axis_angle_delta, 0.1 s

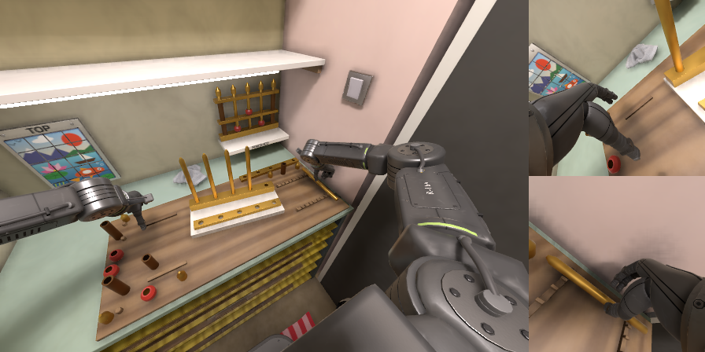R 527 -527 60, 0 0 -100, 1 -100 0, 28, tips 12 19 104, 20 60 105, 6 59 105, -8 34 55, -18 33 50. L 583 139 145, 0 0 -100, -100 0 0, 81, tips 13 11 103, 20 -89 104, 5 -90 105, -8 -34 56, -18 -33 50. Base. Camera 129 -40 590, 66 -34 -67, -46 -89 0

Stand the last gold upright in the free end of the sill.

right position: 0.0 0.0 -0.4; rotation: 0.60 0.63 0.48 0.1; gripper: 2.8; thumb: 0.0 0.0 0.0; ring: 0.0 0.0 0.0; little: 0.0 0.0 0.0
left position: 0.0 0.0 0.0; thumb: 0.0 0.0 0.0; middle: 0.0 0.0 0.0; ring: 0.0 0.0 0.0; little: 0.0 0.0 0.0
base: 0.0 0.0 0.0
